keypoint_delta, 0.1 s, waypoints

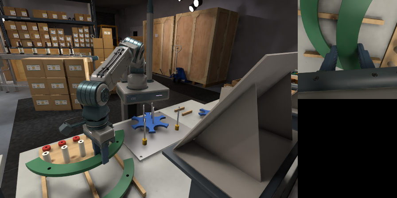R -153 363 400, 0 100 0, -74 0 67, 38. Base. Camera 470, 1 36 93, 100 -2 0

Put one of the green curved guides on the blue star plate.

R502486501491500506505500492 B500500500
